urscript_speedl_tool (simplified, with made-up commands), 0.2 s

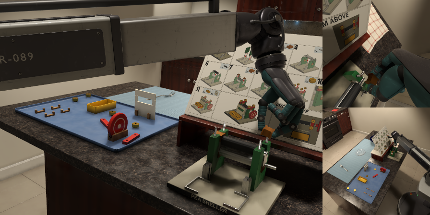R 266 222 623, -28 96 -3, 80 22 -55, 17, tips 14 26 122, 23 58 122, 5 59 122, -8 29 68, -18 29 65. Base. Camera 381, 2 29 96, 100 -7 0

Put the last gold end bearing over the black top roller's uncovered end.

speedl(in_tool([0.008, 0.010, 0.052, 0.02, -0.01, 0.03]), a=5)
rq_move(249)
set_thumb([0.000, 0.000, 0.000])
set_index([0.000, 0.000, 0.000])
set_middle([0.000, 0.000, 0.000])
set_ring([0.000, 0.000, 0.000])
set_little([0.000, 0.000, 0.000])
set_base([0.000, 0.000, 0.00])
